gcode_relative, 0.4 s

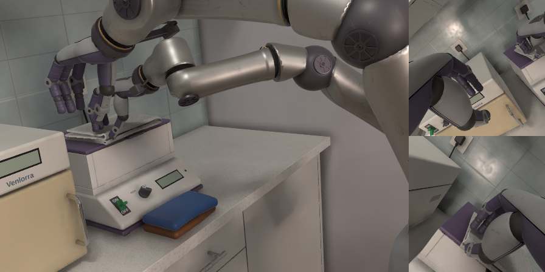R 744 49 1115, 41 -3 -91, 91 -5 41, 26, tips 17 30 137, 24 72 138, 5 73 138, -14 74 134. L 605 273 1217, 33 -8 -94, -92 21 -34, 36, tips 17 -25 137, 25 -77 138, 6 -78 138, -14 -78 134. Camera 104 892 1368, 40 -87 -27, -91 -39 -10

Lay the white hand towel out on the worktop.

T1 G91 G1 X0.0 Y0.0 Z0.0 A0.0 B0.0 C0.0 S13.7
T1 M100 (thumb) 0.2 7.1 0.4
T1 M100 (index) 0.0 -5.2 0.0
T1 M100 (middle) 0.0 -6.3 0.2
T1 M100 (ring) 0.4 -6.7 0.0
